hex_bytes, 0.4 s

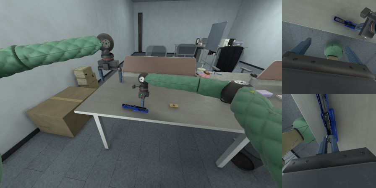R 11 477 594, -6 97 -23, 25 24 94, 12. L -187 251 565, 0 100 0, 99 0 -15, 110. Camera 1285, 0 53 85, 100 0 0

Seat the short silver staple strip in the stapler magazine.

7FC81785C800800800E9D7FF7FF800800800800000
